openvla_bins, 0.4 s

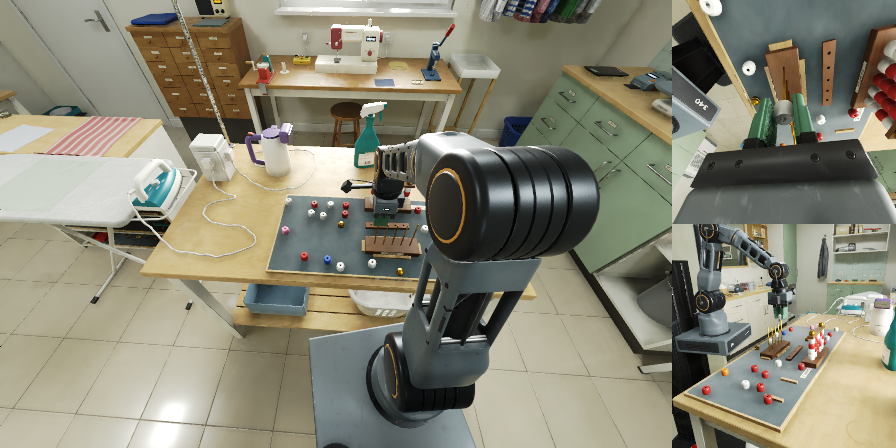R 124 -18 676, 0 63 78, 7 -77 63, 22. Base. Camera 672, 0 -63 -77

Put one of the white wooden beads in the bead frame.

128 150 154 128 128 128 0 128 128 128
